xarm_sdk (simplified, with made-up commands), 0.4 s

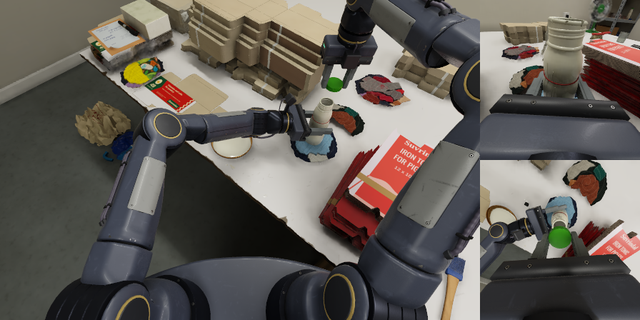R 572 -272 1000, 1 0 -100, -6 -100 0, 43. L 574 -291 838, 8 -98 -17, -100 -9 1, 56. Camera 44 -4 1462, 54 -2 -84, -4 -100 0
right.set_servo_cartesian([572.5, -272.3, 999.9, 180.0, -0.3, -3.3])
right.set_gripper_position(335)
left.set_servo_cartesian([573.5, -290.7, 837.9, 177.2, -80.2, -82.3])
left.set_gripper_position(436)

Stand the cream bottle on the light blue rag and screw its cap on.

right.set_servo_cartesian([571.9, -271.3, 975.3, 180.0, 0.2, -3.3])
right.set_gripper_position(290)
left.set_servo_cartesian([573.3, -290.5, 837.8, 176.7, -80.1, -81.8])
left.set_gripper_position(392)
